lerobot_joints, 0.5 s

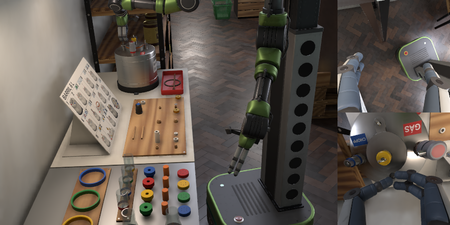R joints 20 25 72 -43 -92 -97, 563 -482 256, -1 -5 -100, 28 96 -5, 1, tips 0 -10 129, 12 10 131, -12 6 130. L joints 58 -5 64 15 -107 -8, 240 339 12, 21 -27 -94, -52 -84 12, 126, tips 0 75 145, 12 -74 147, -12 -74 147. Torso joints 817. Base. Camera 670 1498 868, -14 -87 -47, -98 19 -6
{"right_j1.pos": 19.9, "right_j2.pos": 24.7, "right_j3.pos": 71.9, "right_j4.pos": -42.9, "right_j5.pos": -92.1, "right_j6.pos": -97.2, "right_grip.pos": 1, "right_thumb_x.pos": 0.0, "right_thumb_y.pos": -10.3, "right_thumb_z.pos": 128.9, "right_index_x.pos": 11.5, "right_index_y.pos": 10.4, "right_index_z.pos": 130.7, "right_middle_x.pos": -11.5, "right_middle_y.pos": 6.0, "right_middle_z.pos": 129.5, "left_j1.pos": 58.1, "left_j2.pos": -4.8, "left_j3.pos": 63.7, "left_j4.pos": 15.0, "left_j5.pos": -107.0, "left_j6.pos": -8.0, "left_grip.pos": 100, "left_thumb_x.pos": 0.0, "left_thumb_y.pos": 75.2, "left_thumb_z.pos": 145.4, "left_index_x.pos": 11.5, "left_index_y.pos": -74.1, "left_index_z.pos": 146.5, "left_middle_x.pos": -11.5, "left_middle_y.pos": -74.1, "left_middle_z.pos": 146.5, "t1.pos": 816.7, "forward.pos": 0.0, "left.pos": 0.0, "turn_left.pos": 0.0}

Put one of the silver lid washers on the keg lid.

{"right_j1.pos": 20.5, "right_j2.pos": 28.2, "right_j3.pos": 66.1, "right_j4.pos": -42.8, "right_j5.pos": -90.0, "right_j6.pos": -96.1, "right_grip.pos": 0, "right_thumb_x.pos": 0.0, "right_thumb_y.pos": -7.6, "right_thumb_z.pos": 127.6, "right_index_x.pos": 11.5, "right_index_y.pos": 6.9, "right_index_z.pos": 129.1, "right_middle_x.pos": -11.5, "right_middle_y.pos": 5.7, "right_middle_z.pos": 129.4, "left_j1.pos": 58.2, "left_j2.pos": -4.8, "left_j3.pos": 63.8, "left_j4.pos": 14.9, "left_j5.pos": -107.0, "left_j6.pos": -8.0, "left_grip.pos": 100, "left_thumb_x.pos": 0.0, "left_thumb_y.pos": 75.2, "left_thumb_z.pos": 145.4, "left_index_x.pos": 11.5, "left_index_y.pos": -74.1, "left_index_z.pos": 146.5, "left_middle_x.pos": -11.5, "left_middle_y.pos": -74.1, "left_middle_z.pos": 146.5, "t1.pos": 816.7, "forward.pos": 0.1, "left.pos": -0.1, "turn_left.pos": 0.0}
